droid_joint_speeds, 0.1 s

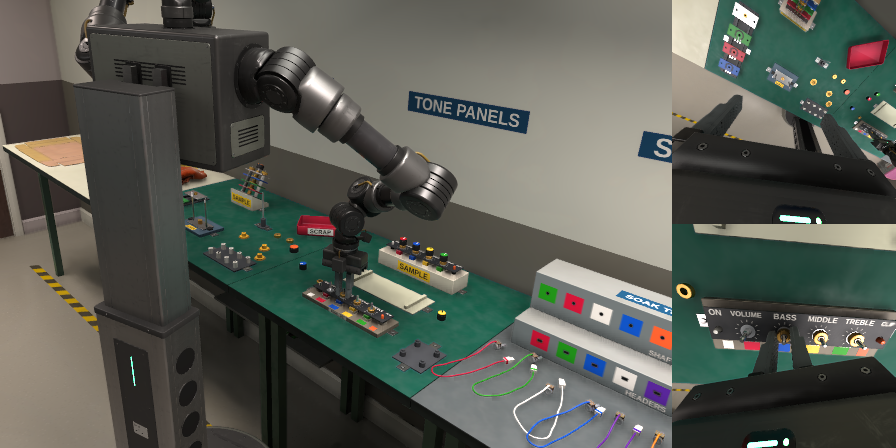R joints 30 50 -76 114 -69 -46 140, 276 -304 46, 0 0 -100, 0 -100 0, 18. L joints 132 35 -133 83 -78 35 130, 564 386 521, 0 0 -100, 0 -100 0, 110. Torso joints 930. Base. Camera -901 -885 778, 82 43 -38, 47 -88 3

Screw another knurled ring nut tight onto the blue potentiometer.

[0.00, -0.01, 0.01, -0.01, -0.01, 0.01, 0.12, 1.00, -0.01, -0.01, 0.00, -0.01, 0.00, 0.00, -0.01, 0.00, 0.000, 0.000, 0.000, 0.00]
